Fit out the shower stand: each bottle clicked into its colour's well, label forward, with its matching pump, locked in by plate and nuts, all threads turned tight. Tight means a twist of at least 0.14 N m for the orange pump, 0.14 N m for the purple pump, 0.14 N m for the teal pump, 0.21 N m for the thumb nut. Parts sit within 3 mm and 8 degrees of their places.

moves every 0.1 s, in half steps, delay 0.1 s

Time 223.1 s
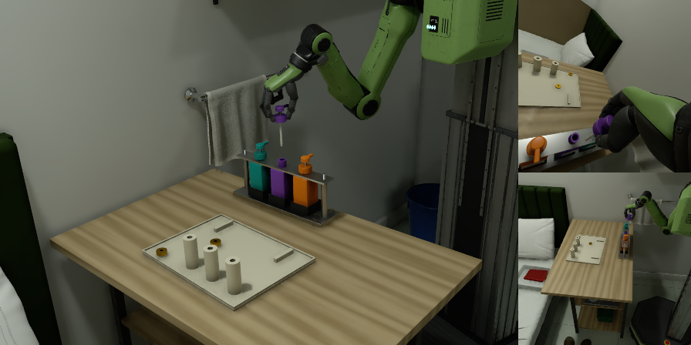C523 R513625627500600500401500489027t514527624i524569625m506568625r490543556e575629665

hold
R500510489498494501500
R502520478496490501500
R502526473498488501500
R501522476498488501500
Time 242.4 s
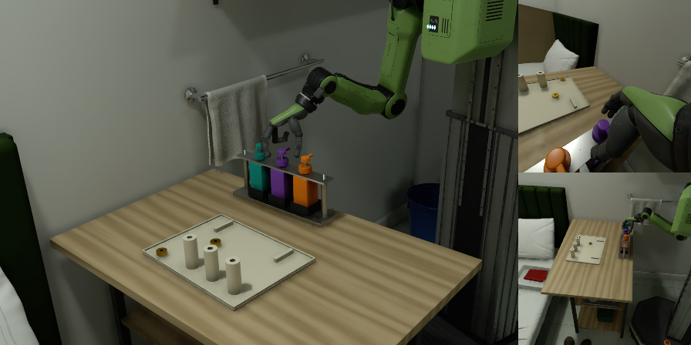C523 R513648622493594466402499518067t515506624i524588625m507588625r490541566e597633674

R528446489534458504500
R542470481541442501500
R549486476541436501500
R546492475536436503500
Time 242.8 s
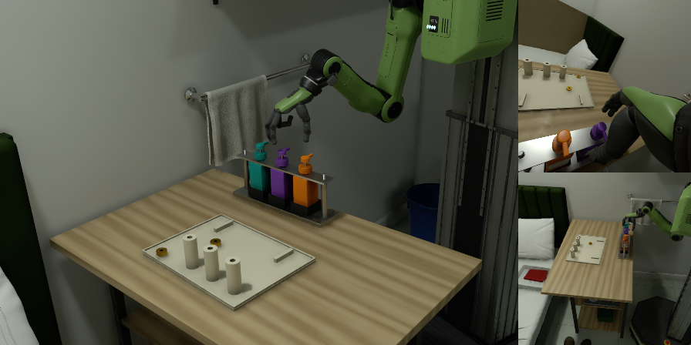C523 R519639620499599488401497486072t515503624i524591625m507590625r490541566e593633667

R535496480526450505500
R525498486516466502500
R514500492509482501500
hold
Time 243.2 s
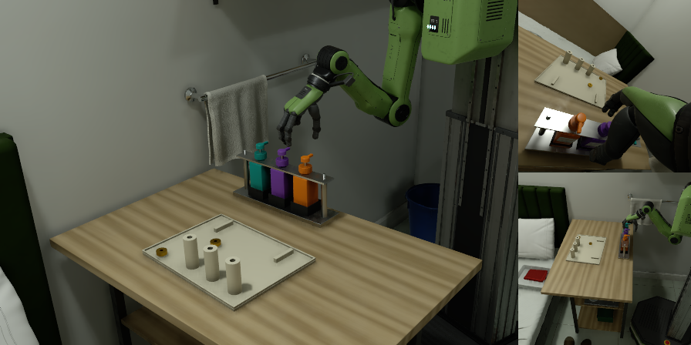C523 R526638618498600504411500455072t515503624i524591625m507590625r490541566e596634659

hold
R500500500
B500500501
B500500509
B500500521
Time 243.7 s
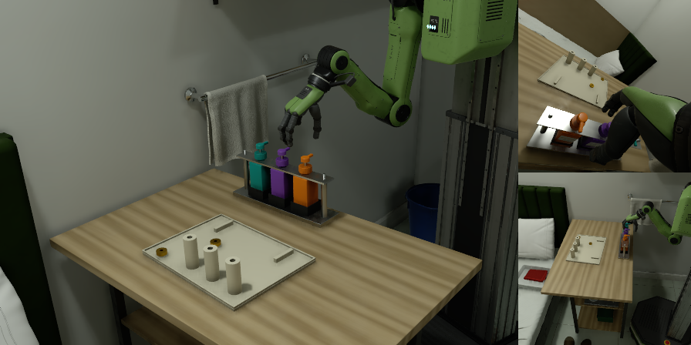C523 R526638617497600504411500454072t515503624i524591625m507590625r490541566e597634658

R499500498 B500500528
B500500520
R500500500
hold
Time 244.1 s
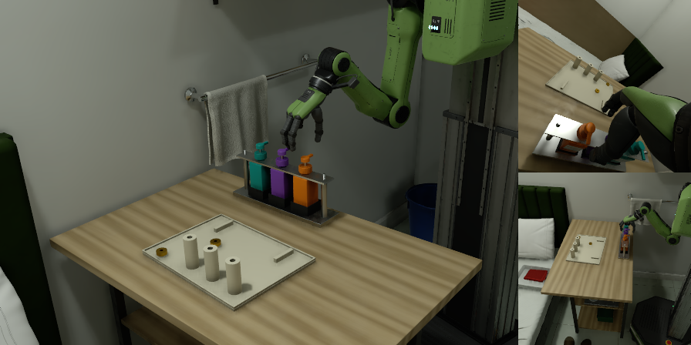C523 R527638610497600504414500449072t515503624i524591625m507590625r490541566e595634655

hold
hold
hold
R500504496503492503500
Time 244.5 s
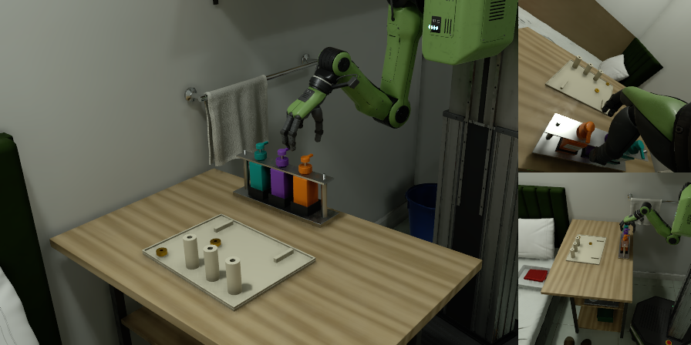C523 R527638611497600504414500449072t515503624i524591625m507590625r490541566e595634656

R500510494505484507500
R498516490507476512500
R499518487510472515500
R499516487510476513500
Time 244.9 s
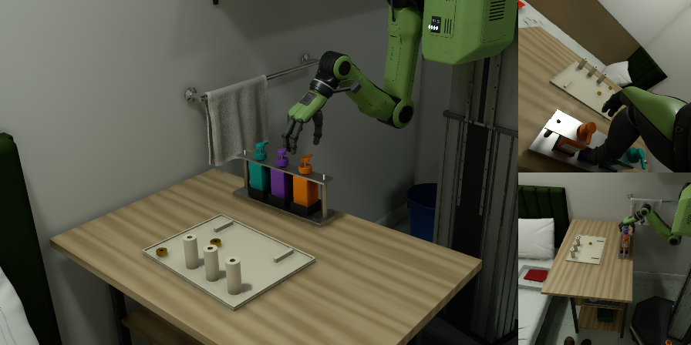C523 R526640609490599508421497439072t515503624i524591625m507590625r490541566e597634655

R498512490506482510500
hold
hold
R502500499500500500500
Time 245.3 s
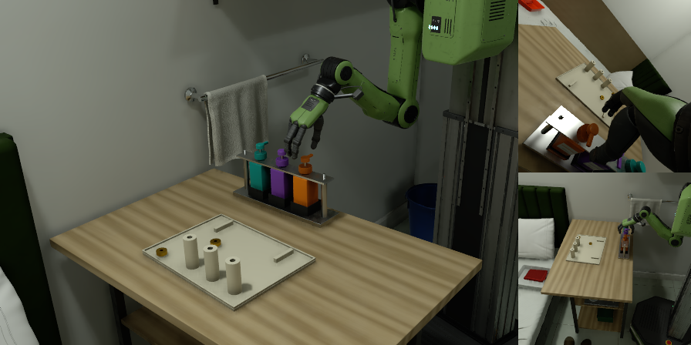C523 R526642608483598511428495430072t515503624i524591625m507590625r490541566e601635654

hold
R502502499t500501500i500499500m500499500
R500510500
R502520499
R502534499
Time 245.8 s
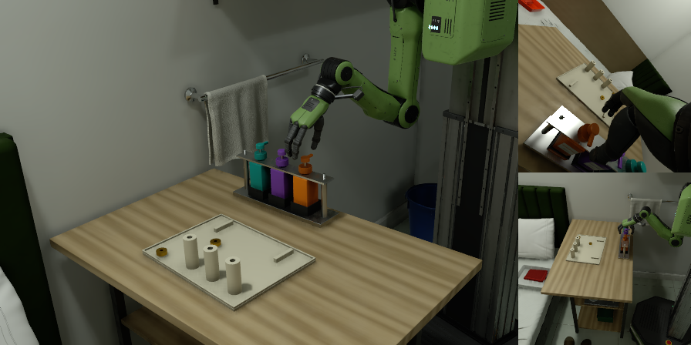C523 R526643608483598511429495430071t515504624i524590625m507590625r490541566e602635654

R502542499500498500500
R500550500
R500552500500500500500
R500548500
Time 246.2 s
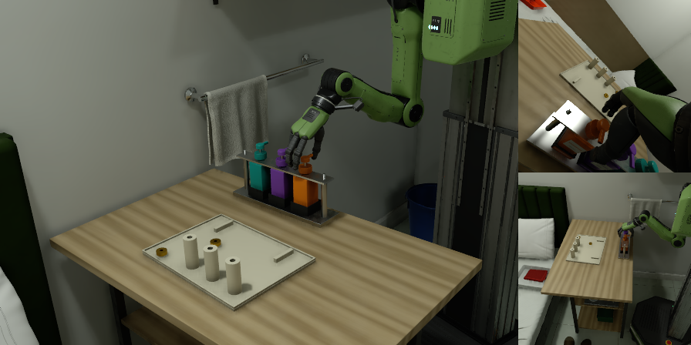C523 R526651608483598511429496430070t515504624i524590625m507589625r490541566e606635656

R500540500
R500528500
R500520500
hold
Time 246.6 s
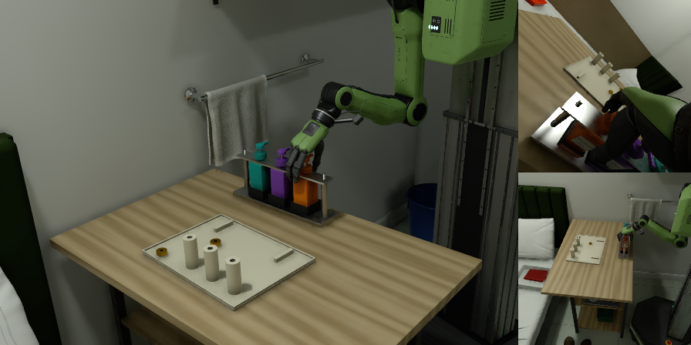C523 R526660608483598511429496430070t515504624i524590625m507589625r490541566e608634658

hold
R500500500
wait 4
R502500499
hold
hold
hold
R499500498t500510500i500491500m500492500
Rt500513500i500487500m500488500
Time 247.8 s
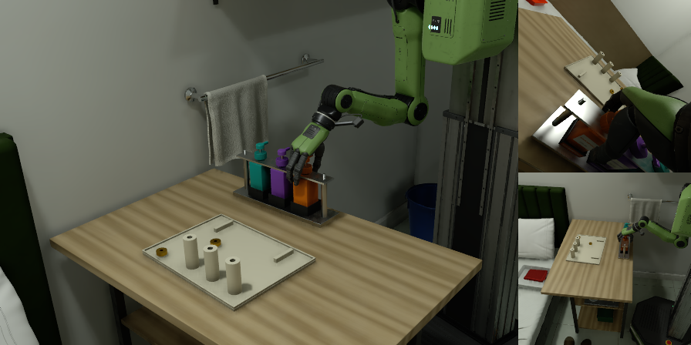C523 R526661608483598511429496430070t515504624i524590625m507589625r490541566e609634658

Rt500513500i500487500m500488500
Rt500511500i500489500m500489500
Rt501512499i499495500m500495499
Rt503531492i498486497m499487496r500500497
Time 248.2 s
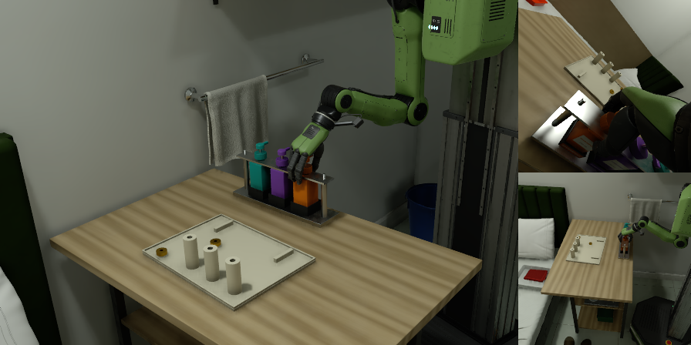C523 R526661608483598511429495430047t515516624i524577625m507578625r490541566e609634658

Rt505548481i497477494m499478492
Rt506549479i497475493m499477491r500500497
Rt506550478i497471492m499473490r500500497
hold
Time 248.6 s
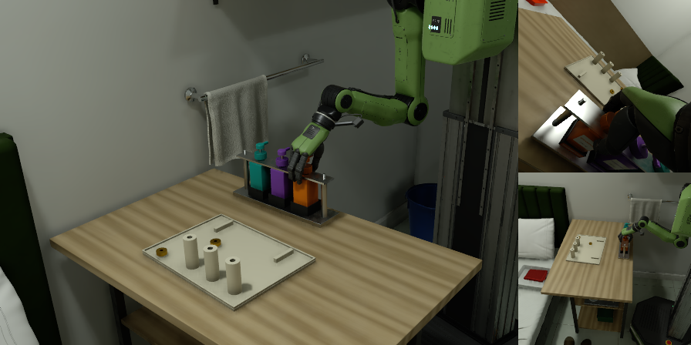C523 R526661608484598511429496430043t515519624i523577625m506577625r490541563e609634658

Rt505546481i498473493m499475491r500500497
Rt505542484i499477494m499478493r500501497
Rt504536488i499480495m499481494
R500498500t503530492i499483497m499484496r500501497
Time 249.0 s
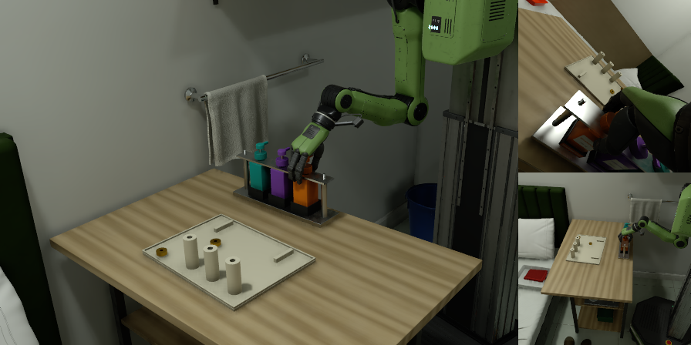C523 R526661608484598511429496430043t515518624i524577625m506577625r490541559e609634658

R500496500t502527493i498485497m500486496
R500494500t502525494r500501498
Rt502524494i498486497m500487496
Rt502528493i498484497m499485496
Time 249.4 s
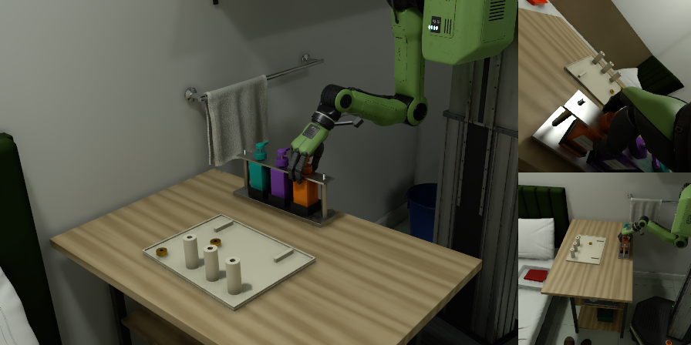C523 R526661608484598511429496430044t515517624i524577625m507577625r490543556e609634658

Rt502534490i498481496m499482495
Rt503539487i498479495m499480494
Rm499480493
hold
Rt503538487
R500492500t503537488i498480496m499481494
Rt502536489i498481496m499482494
Rt502535489m499483494
Rt502533490i498482496m499484495
Rt502531491i498483496
Rt501530492i498484497m499485496
hold
Rt501529492
R500498500i499485497m499486496
R501506502t501528493
R503514501
R503522503t501531491i498484496m499485495
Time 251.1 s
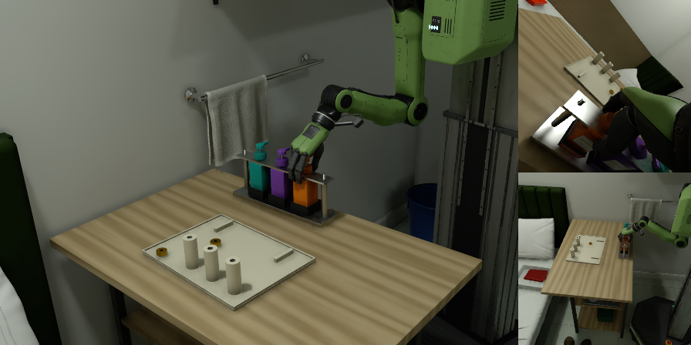C523 R526661608483598510429495430044t515517624i524576626m506576626r490543556e609634658

R505530502t502532491i498483496
R506536504t503536489i498482496m500483494
R506538504t505544484i498477494m500479493
Rt506548481i498475493m499476492
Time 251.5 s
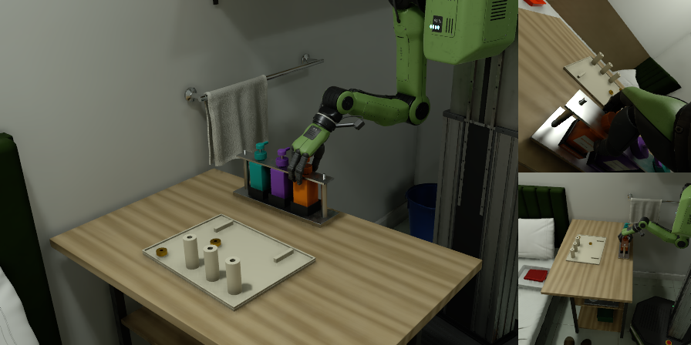C523 R526662608481598510429493430044t514518624i524576625m506576625r490543556e610634659

Rt506548480i497474493
Ri497474493
Rt506546481i498475493m500476492
R504536505t506544483i498476494m500477492
Rt506543484i498477494m500478493
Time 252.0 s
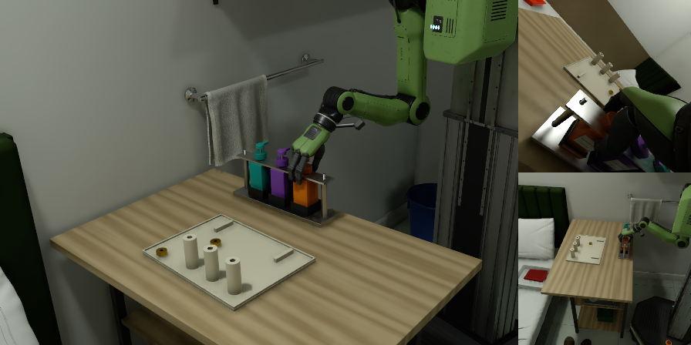C523 R526662608481598510429493430043t513518623i524576625m506576625r490543556e610634659

R503530503t505541486i498478495m499479494
R501520502t505540487
R501510502m500480494
R498500501t505539487i498479495
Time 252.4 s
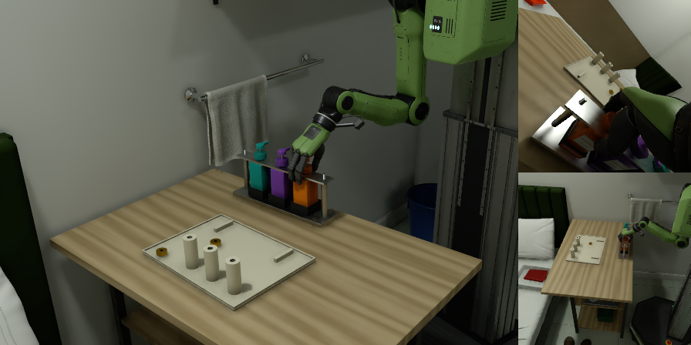C523 R526662608482598510429494430043t514518624i523576625m506577625r490543556e609634659

R500496500
Rt504538488i498480496m499482494
hold
Rt503537489
Ri498481496m499482495
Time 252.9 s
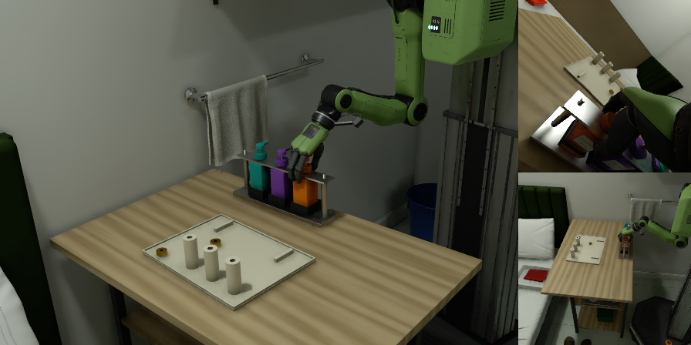C523 R526661608483598511429495430044t515517624i523576625m506576625r490543556e609634658

R500500500
Rt503536489m500483495
Rt501519497i500490499m500491498
Rt500500499i501500500m500499500
Rt500499500i500502500m500501500
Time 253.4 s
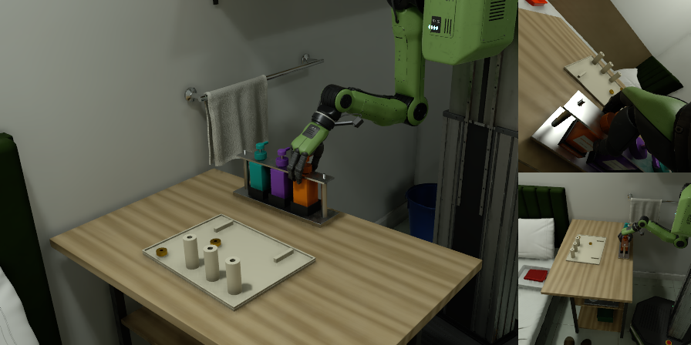C523 R526661608483598511429495430045t514516624i524576626m506576625r490543556e609634658

Rt500498500i500503500m500503500
Rt500498500i499504500m500504500
Rt500492500i500507500m500508500r500499503
Rt501488500i500511500m500512500r500499505
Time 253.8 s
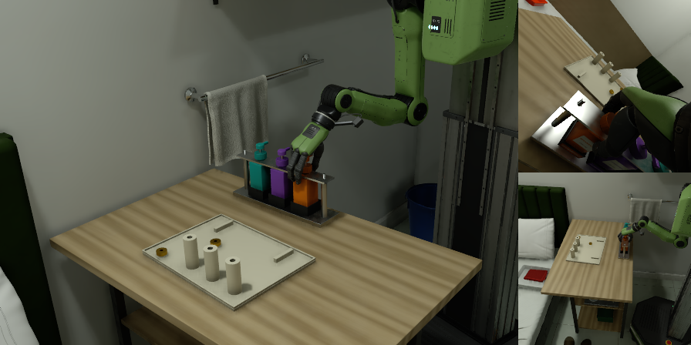C523 R526661608483598511429495430052t514513624i523580626m506580625r490543556e609634658

Rt501491500i500508500m500508500r500499505
Rr500499506
Rt500499500r500499505
Rt500501500r500499504
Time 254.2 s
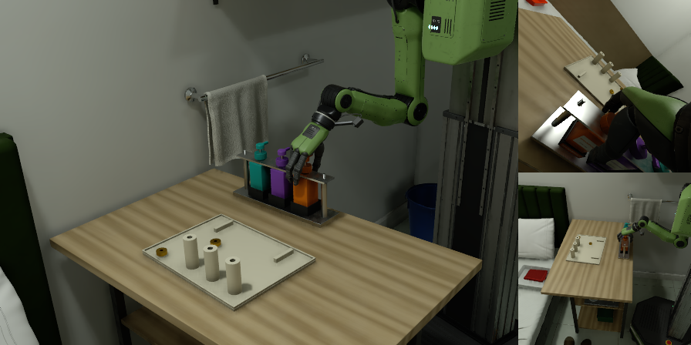C523 R526661608483598511429496430071t515503624i523589626m506590625r490541563e609634658

hold
Rr500500501
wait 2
Rt500510500i500493500m500492500
Rt500513500i500490500m500488500
Rt500512500i500490500m500488500
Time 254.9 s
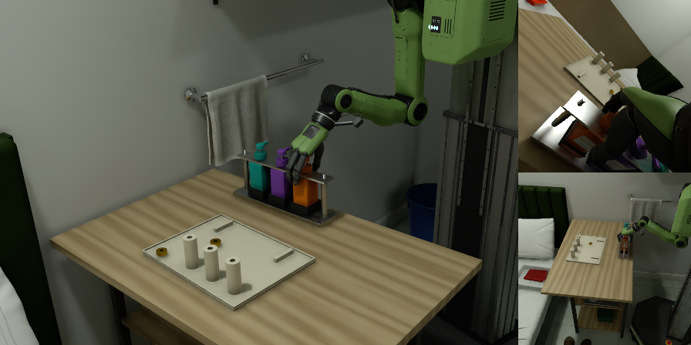C523 R526661608483598511429496430062t515509624i523586626m506585626r490540566e609634658

Rt500511500i500489500m500488500
Rt500503500i500499500m500498499
Rt502523495i499491498m500490496r500500498
Rt504542486i498483496m499482493r500500497
Rt505549480i498476494m499476491
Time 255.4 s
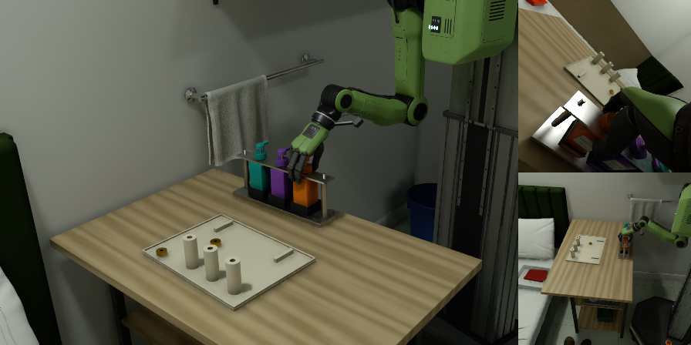C523 R526661608483598511429496430046t515517624i523578626m506577625r490540565e609634658

Rt505547480r500500497
Rt506550478i498472493m500472490r500500497
Rt505549478
Rt505546481i498475493m499474491r500500497
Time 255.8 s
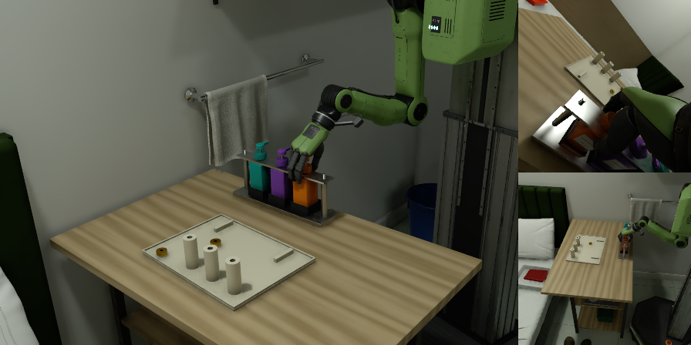C523 R526661608484598511429496430043t515519624i523577625m506577625r490541561e609634658

R500500500t504542485i498479495m498478493
R500498500t503534489i499483496m498482494r500501497
R500496500t502529492i499486497m499485496
Rt502526494i499488498m500486497
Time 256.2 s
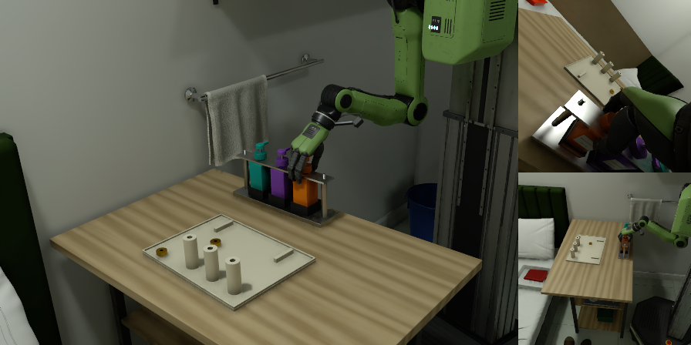C523 R526661608484598511429496430044t515518624i523577625m506577625r490541558e609634658

R500496500t502525494r500501499
Rt502526493m500486496
Rt502530492i499486497m499484495r500501499
Rt503536489i499483496m499481494
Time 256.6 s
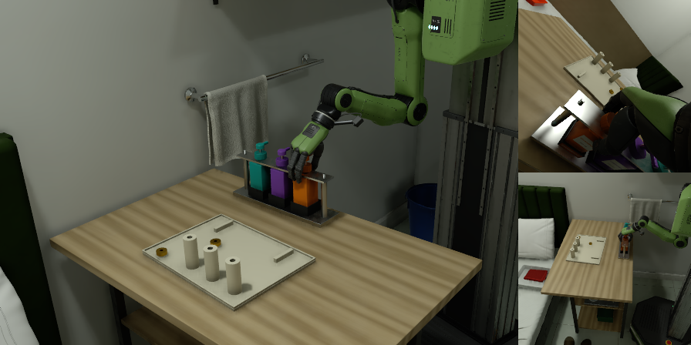C523 R526660608483598511429496430044t515517624i523577625m506577626r490542556e609634658

Rt504541486i498480496m499479493
Rt504542485i498480495
R502500499t504541485
R502504499t504540486
R502506499
R502508499t503537488i499482496m500480494
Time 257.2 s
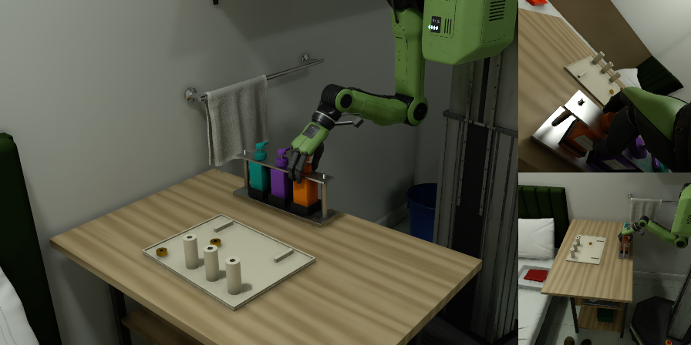C523 R526661608483598511429496430044t515518624i523576625m506576625r490543556e609634658

R502514499t503536489m500481494
R503520501t503534490i499483497m499482495
R503522503t503533490i499484497
Rm499483495
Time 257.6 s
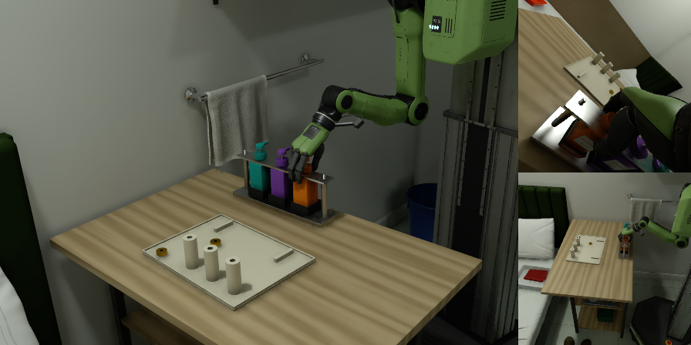C523 R526661608482598510429494430044t514518624i523576625m506577625r490543556e609634659

hold
R503520501t504535489i499483496m500481494
Rt505537488i499481496m500480494
Rt505539488
Rt505539487i498481496m499479494
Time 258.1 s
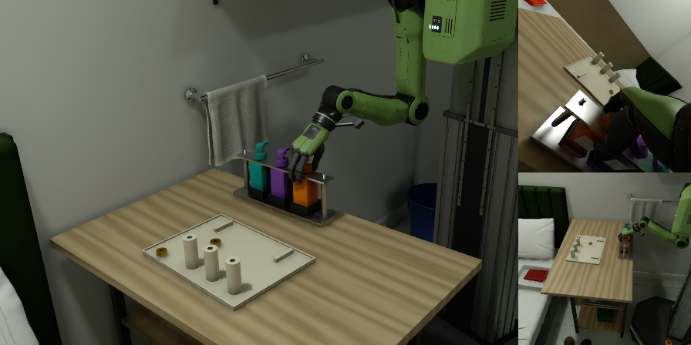C523 R526661608482598510429494430044t514518624i524576625m506577625r490543556e609634659

R503524501
R503528503m499480494
R505530502
hold
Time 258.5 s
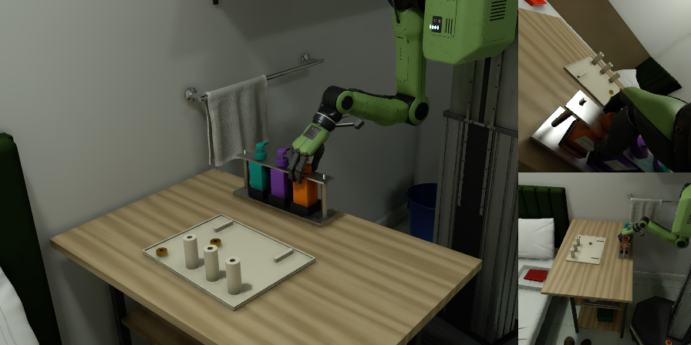C523 R526662608482598510429494430044t513518624i523576625m506577625r490543556e610634659

hold
hold
R501522502
R501518502
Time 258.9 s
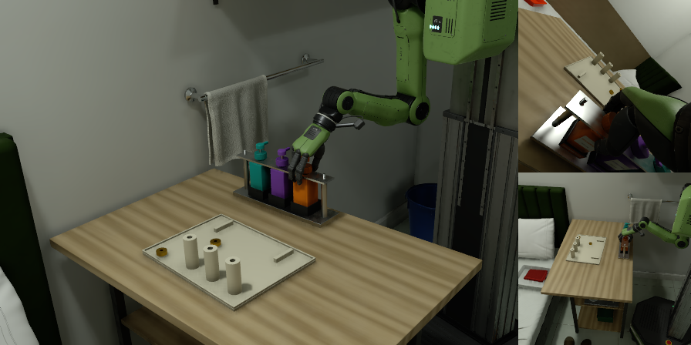C523 R526662608482598510429494430043t513518624i523576625m506577625r490543556e610634659

R501514502
R500508500
R500506500
R500502500
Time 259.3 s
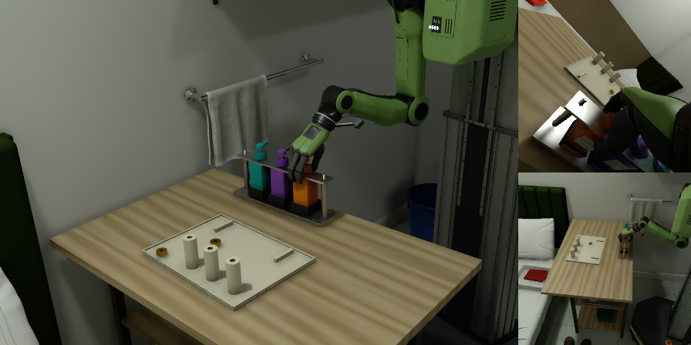C523 R526661607483598510429495430044t513518624i523576625m506577625r490543556e609634659

Rt505538488
hold
Rt504537488i499482496m500481494
hold
Rt504535489i499483496
hold
Rm499482495
R500500500t504535490
R500498500
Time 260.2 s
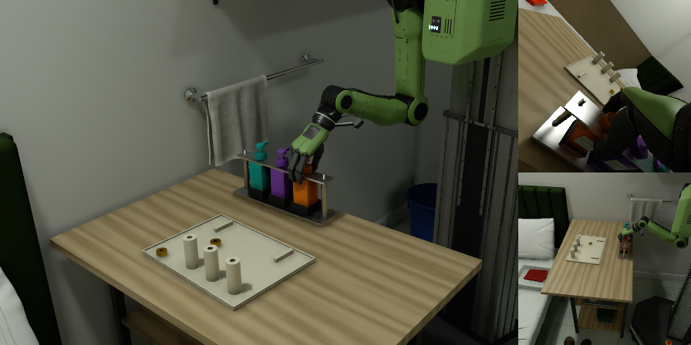C523 R526661608483598510429495430044t514518624i524576625m507577625r490543556e609634658

hold
R500498500
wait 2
Rt501518497i499492499m499491498
Rt500501500i500500501m500499500
Rt500499500i500502500m500501500
Rt500498500i500503500m500503500
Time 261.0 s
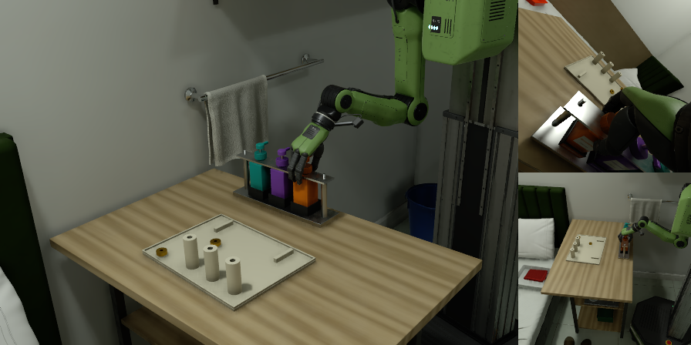C523 R526661607483598511429496430046t514516624i524577626m507577626r490543556e609634658

Rt500497500i500503500m500504500
Rt500492500i500507500m500507500r500499502
Rt501488500i500512500m500511500r500499505
Rt501491500i500508500m500508500r500497506
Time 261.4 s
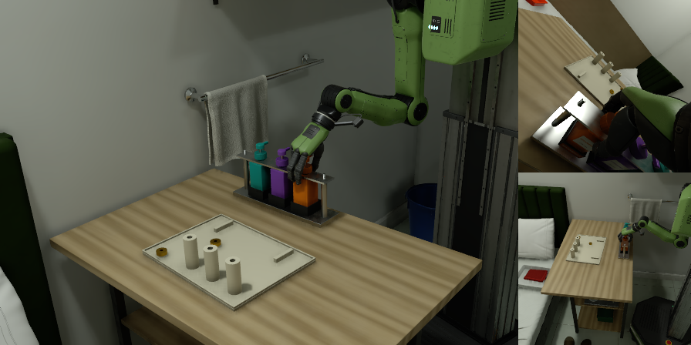C523 R526661608483598511429495430055t514512625i524581626m507582626r490542556e609634658

Rt501496500r500498506
Rr500499505
Rm499500500
Rr500501502
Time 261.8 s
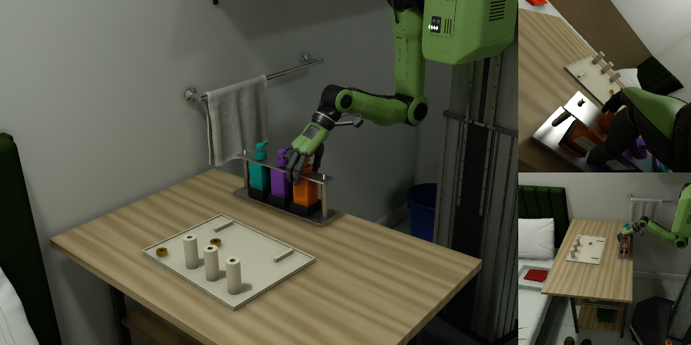C523 R526661608483598511429496430071t515504625i524589626m507590626r490540564e609634658

hold
Rr500500501
hold
R500490500t500499500i500501500m500501500
R500474500
R500450500
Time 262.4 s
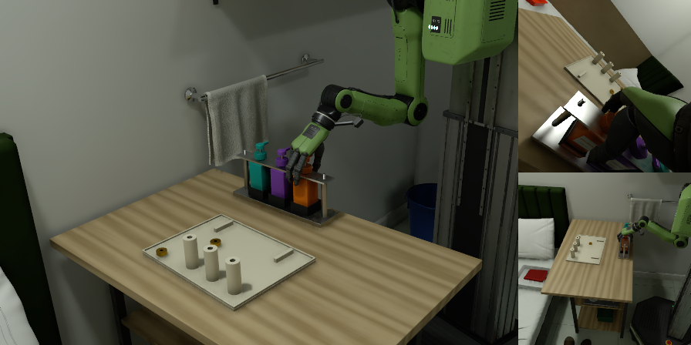C523 R526660608484598511429496430071t515504625i524590626m506590626r490540566e609634658

R500426500
R504410500504496499500
R510404504511488496500
R518408508517482495500
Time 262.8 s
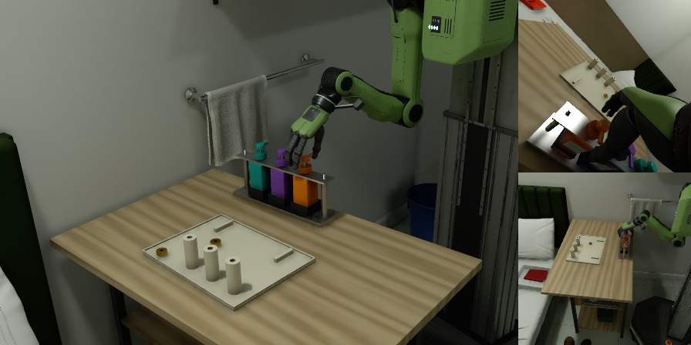C523 R527647608483598511429496429072t515503625i524590626m506591626r490540566e604635655

R526418511519478494500
R527434513516480496500
R524452512511484500500
R516470509
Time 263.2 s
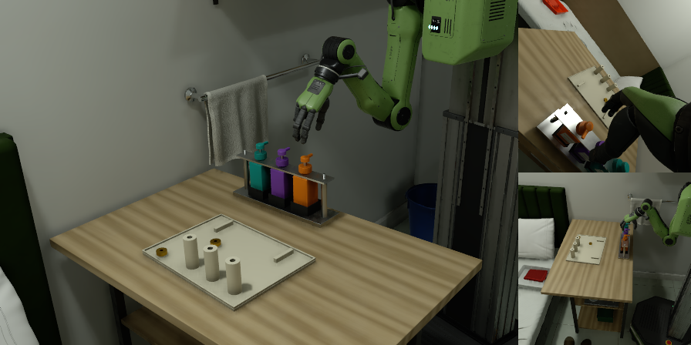C523 R531630610484597520440507420072t515503625i524590626m506591626r490540566e593633646

R509488505
hold
hold
hold
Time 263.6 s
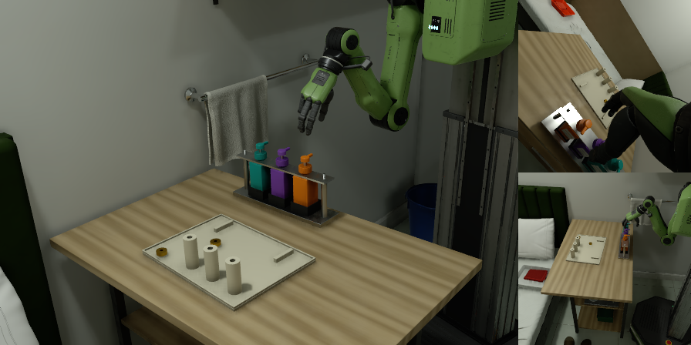C523 R533626612483596522443508418072t515503625i524590626m506591626r490540566e591633645

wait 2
R500510500e497510499
R500526500e497526499
R500538500e497538499
R499534498e497536499
